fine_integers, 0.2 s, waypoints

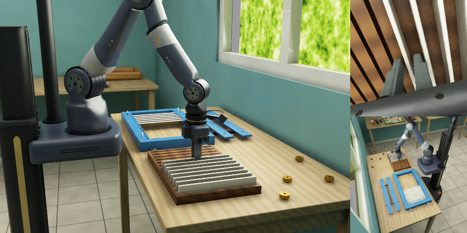R 383 -242 21, 0 0 -100, -1 -100 0, 18. Base. Camera 4 -1312 448, 27 93 -24, 96 -28 0
38290,-24182,2061,-31390,121,-33,1799,0,0,0

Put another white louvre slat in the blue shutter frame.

38276,-24180,2087,-31393,125,-38,0,15,-2,-5
